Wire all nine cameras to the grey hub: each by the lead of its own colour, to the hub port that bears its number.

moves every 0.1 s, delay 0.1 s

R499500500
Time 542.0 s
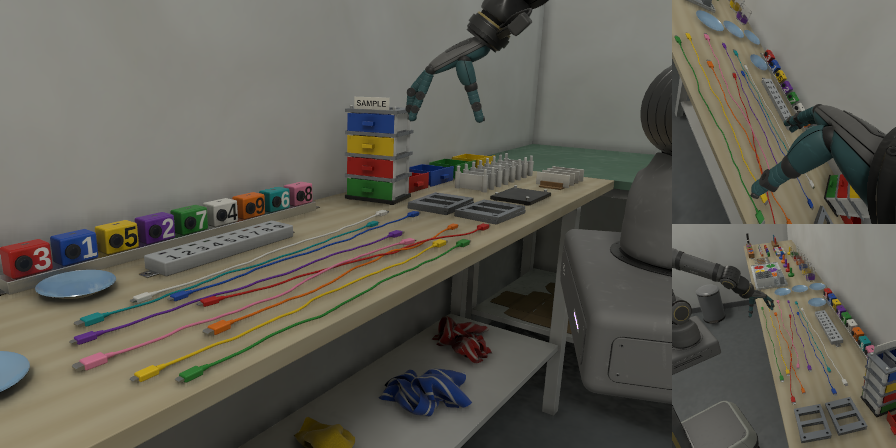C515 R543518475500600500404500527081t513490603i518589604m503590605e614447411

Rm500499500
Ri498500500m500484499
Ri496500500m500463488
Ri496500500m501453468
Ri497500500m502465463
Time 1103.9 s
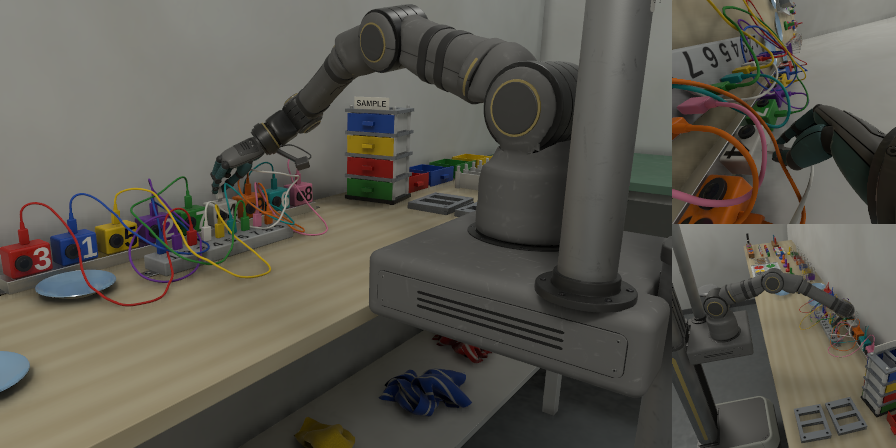C515 R446558532451583527430482430000t508531604i513550606m506537553e523490479

R504505499
R504505499
hold
R500505503
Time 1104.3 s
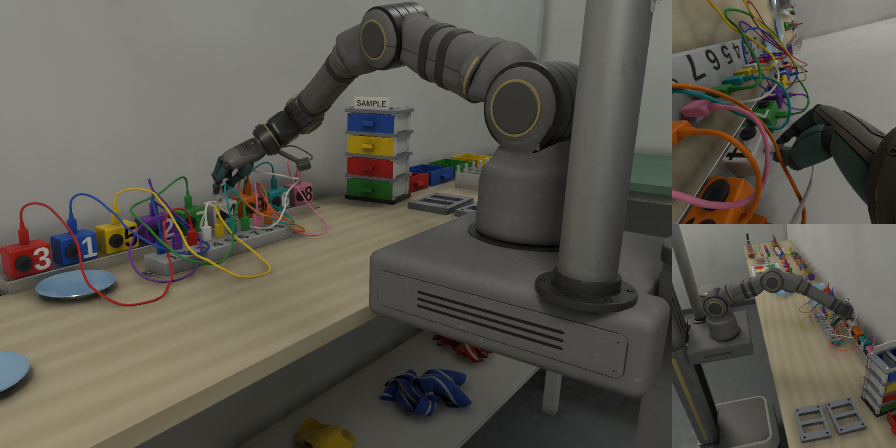C515 R446559531451583527431482430000t507532604i513550606m506537553e524489479

R498505504
hold
hold
R502505502
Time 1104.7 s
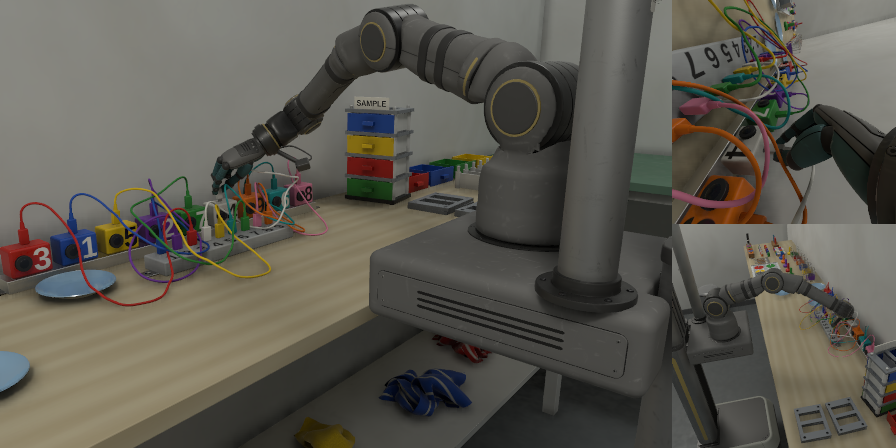C515 R446559531451583527431482430000t507532603i513550606m506537553e523490479

R503506501
hold
hold
hold
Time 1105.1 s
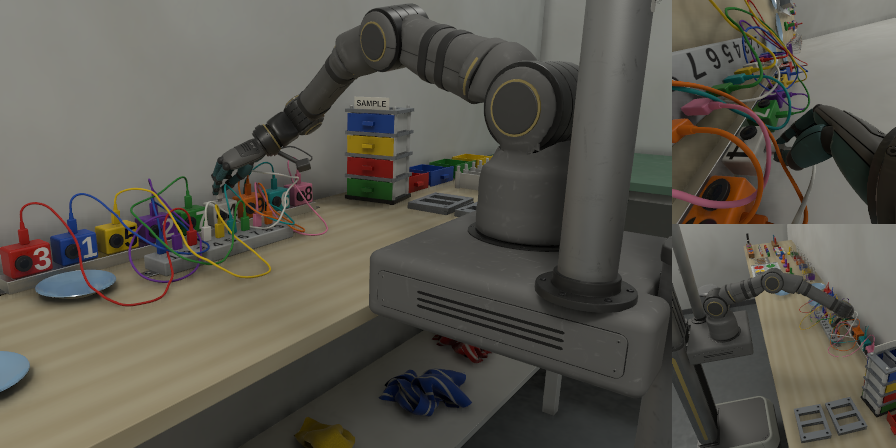C515 R446559531451583527431482430000t507532603i513550606m506537553e523490479

hold
R501506503499501500500t510528486i507467482
R501507504497502501500t510529485i507466481
R501508505496502502500
R501508506496503502500
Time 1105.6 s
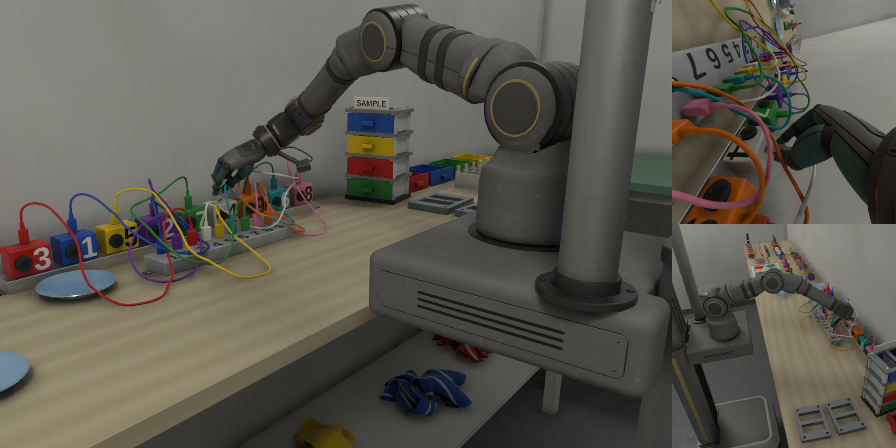C515 R446559531450582527430481431000t506533603i513550606m506537553e524490480

hold
hold
R504507501
R506507499
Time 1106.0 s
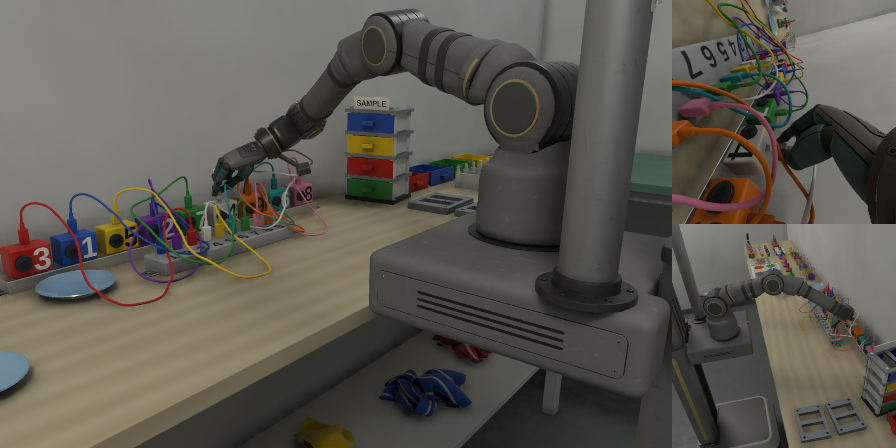C515 R446560532449582525429477433000t505535602i514551607m506537553e524492481

R507507499
R505506501
R501506504
R498506506
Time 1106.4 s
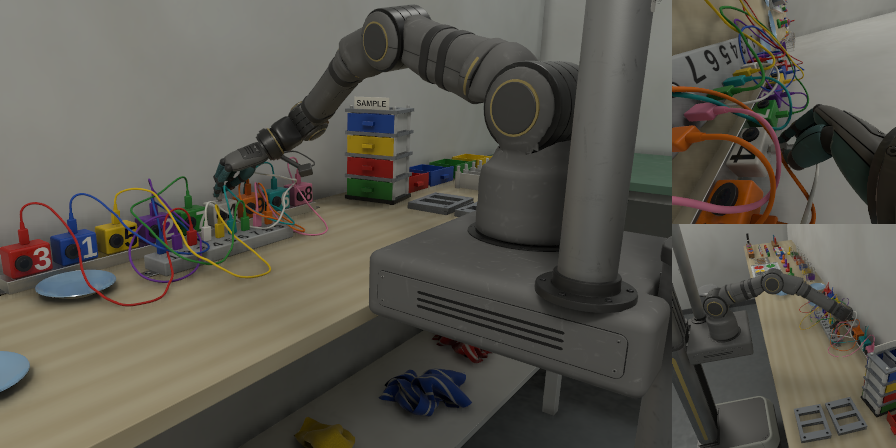C515 R447560531449582525429476433000t504536602i514552607m506537553e524490480

R498507506
R499507505500500499500
R503507503
R506507500
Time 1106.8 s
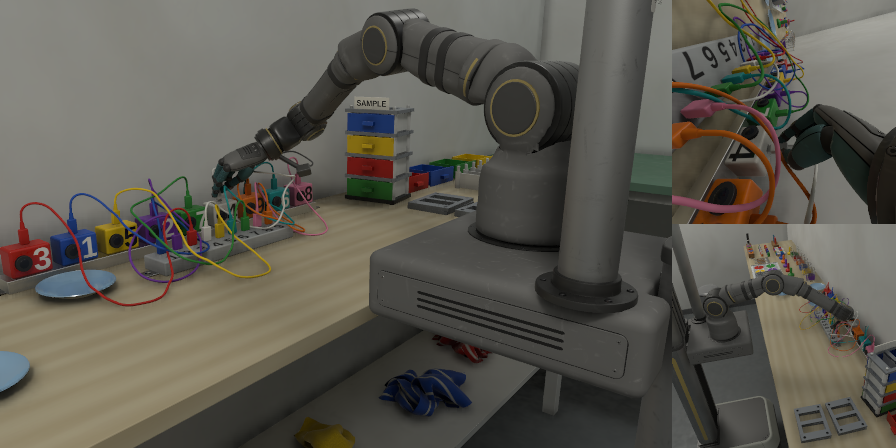C515 R446560532449582525429476433000t504536602i514552607m506537553e524492481

R507506500
hold
R502506504
R500507506
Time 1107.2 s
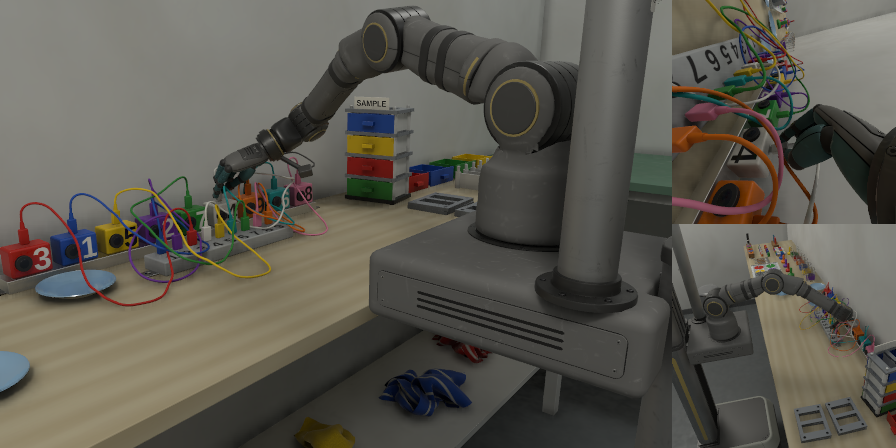C515 R447560531448582525429476433000t504537601i514552607m506537553e524491480

hold
R501507504
hold
hold
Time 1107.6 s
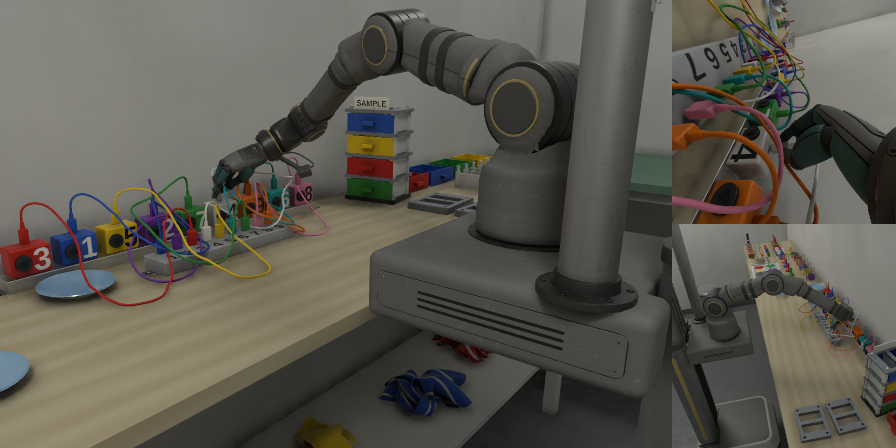C515 R446560531448582525430476433000t504538601i514552607m506537553e524492481

R503506504
hold
hold
R503506505498501500500t512523489
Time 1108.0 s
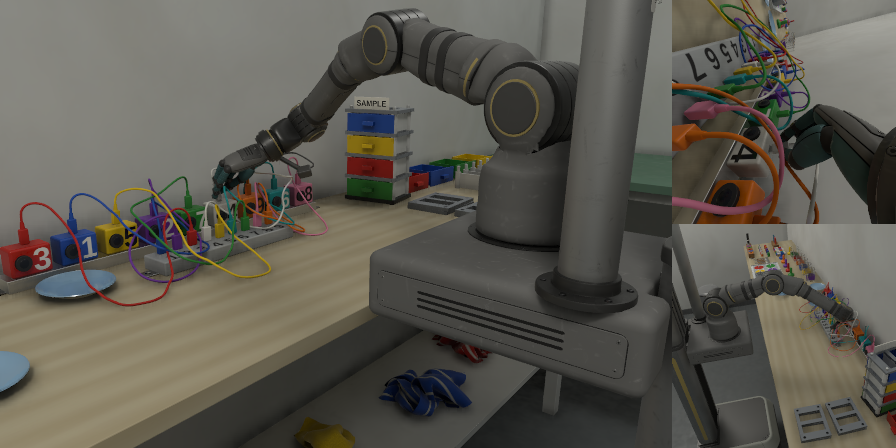C515 R446561531448582525430476433000t503538601i514552607m506537553e524492481

R504505506496503501500
R505505507495504502500
R505506508495504503500
R505506508496503502500
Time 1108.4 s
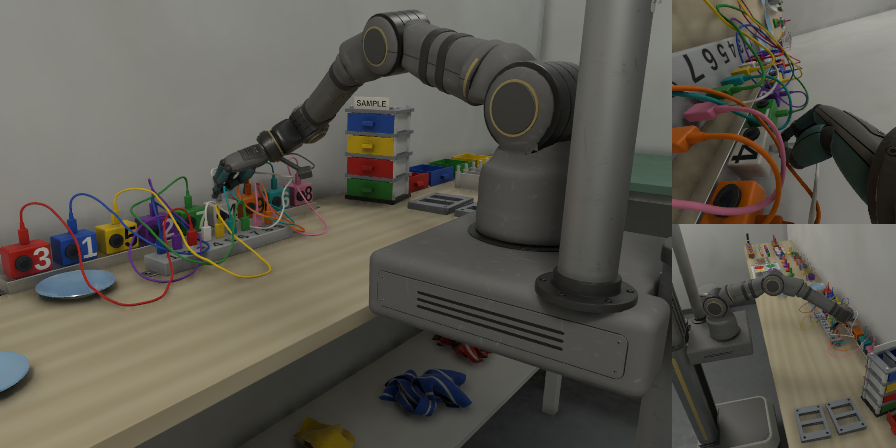C515 R446561531447582523429473435000t503539601i514553607m506537553e525492481

R504506508
R504506507
R504506506
R505506505t512520490i506462481
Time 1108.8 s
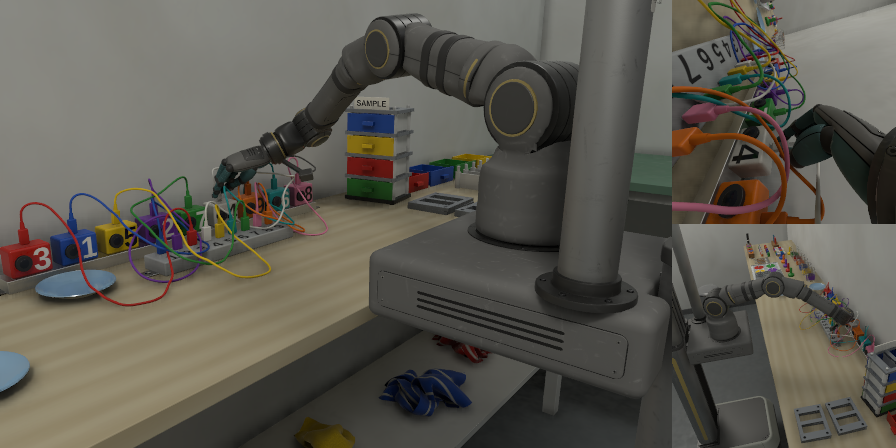C515 R447561532446581521428468438000t503540600i514554607m506537553e525493482

hold
hold
hold
hold
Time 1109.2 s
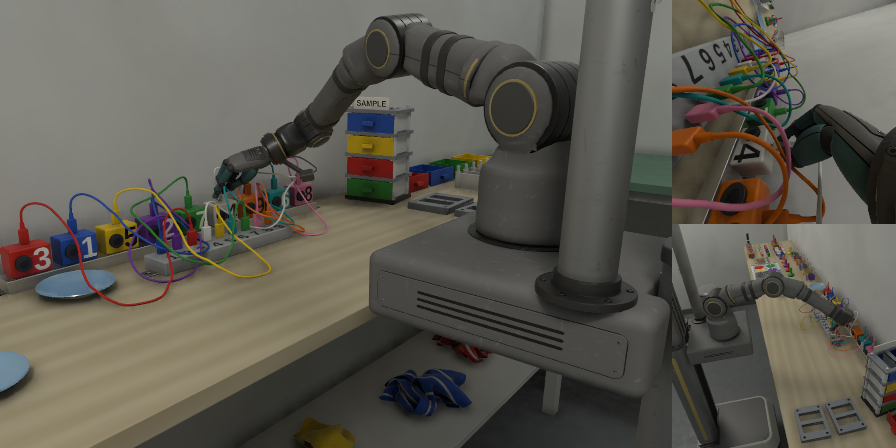C515 R447561532446581521428468438000t503541600i514555608m506537553e526493482

hold
R503506505t512522489i507459478
R502507506
R502507507t513522488i507458477
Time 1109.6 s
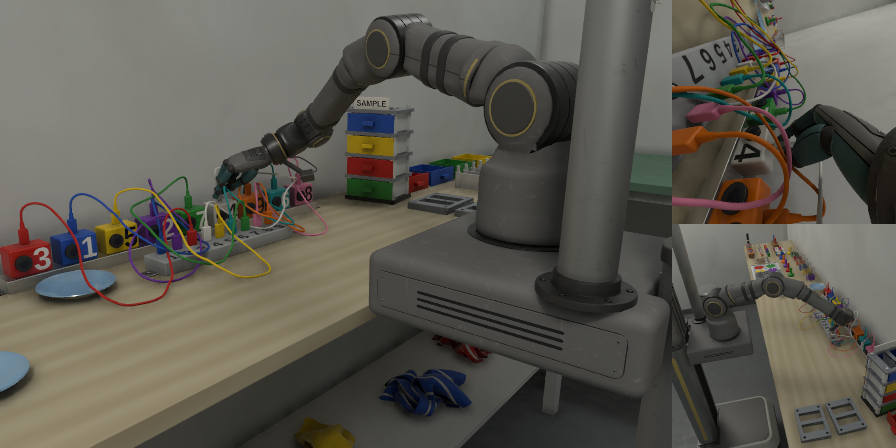C515 R447561532446581521428468438000t503541600i514555608m506537553e526493482

hold
R502506507
R503506506
R506506504
